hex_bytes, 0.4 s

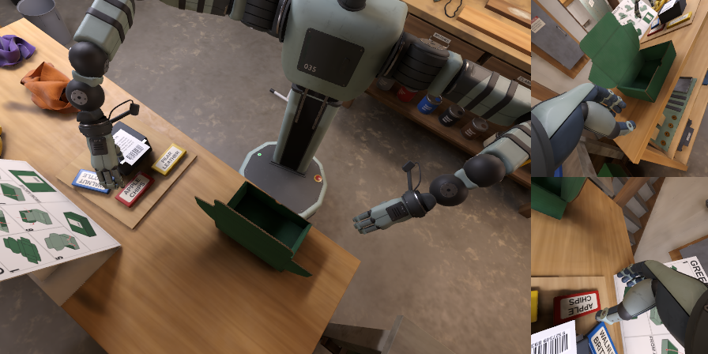R -306 656 324, 0 100 1, 18 1 -98, 68, tips 13 -1 104, 18 80 106, 3 79 105, -11 80 102. L 326 644 215, -20 98 9, 88 13 46, 26, tips 13 -20 104, 17 -59 105, 4 -59 105, -10 -59 102. Base. Camera 805, 10 89 44, 99 -11 0

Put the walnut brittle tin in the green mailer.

39370987D7FB80CB3F279800800800800800800800800800800800800800800800800800800ABB800800800800800800800800800800800800800800800
